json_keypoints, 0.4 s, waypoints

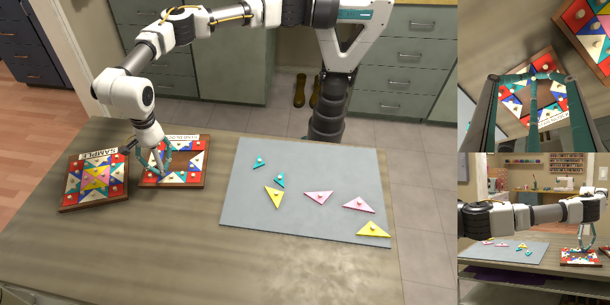R 617 -510 31, 0 0 -100, -79 -62 0, 7, tips 0 -10 198, 8 5 198, -8 5 198. Base. Camera 1143 -126 758, -65 -21 -73, -23 97 -7
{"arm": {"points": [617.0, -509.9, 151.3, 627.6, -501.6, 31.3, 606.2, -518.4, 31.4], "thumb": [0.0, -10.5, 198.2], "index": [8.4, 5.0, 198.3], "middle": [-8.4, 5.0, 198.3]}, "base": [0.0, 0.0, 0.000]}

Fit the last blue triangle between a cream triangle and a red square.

{"arm": {"points": [618.0, -510.3, 150.1, 628.3, -501.9, 30.1, 607.2, -518.7, 30.1], "thumb": [0.0, -11.4, 198.1], "index": [8.4, 5.2, 198.3], "middle": [-9.0, 4.6, 198.3]}}
